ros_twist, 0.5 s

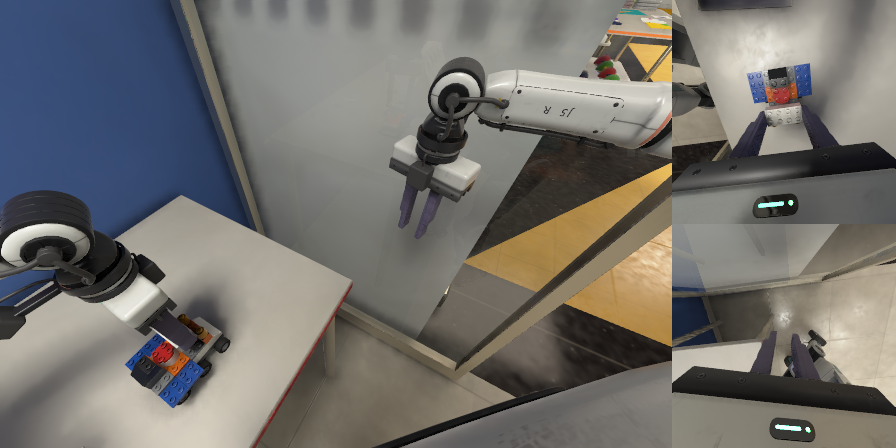R 449 -260 177, 0 1 -100, -87 -50 0, 28. L 384 203 115, 1 -1 -100, 71 71 0, 63. Base. Head -15 47. Camera 146 -21 563, 66 -18 -73, -26 -97 0

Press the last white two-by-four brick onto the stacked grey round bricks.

right_twist: {linear: {x: 0.000, y: 0.000, z: 0.000}, angular: {x: 0.00, y: 0.00, z: 0.00}}
right_gripper: {position: 0.028}
left_twist: {linear: {x: 0.000, y: 0.000, z: 0.002}, angular: {x: -0.01, y: -0.01, z: 0.02}}
left_gripper: {position: 0.076}
cmd_vel: {linear: {x: 0.000, y: 0.000}, angular: {z: 0.000}}
head: {pan: 0.00, tilt: 0.00}
